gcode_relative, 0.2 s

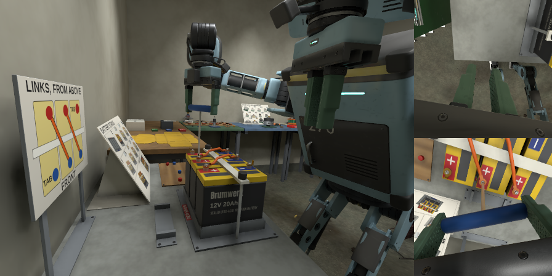R 503 -183 325, 0 0 -100, -34 94 0, 99. L 471 176 333, -1 0 -100, -34 -94 1, 20. Base. Camera 751 364 352, -44 -88 -19, -90 44 5

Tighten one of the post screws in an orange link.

T1 G91 G1 X-0.1 Y0.1 Z-3.7 A0.0 B0.0 C0.4 S89.1
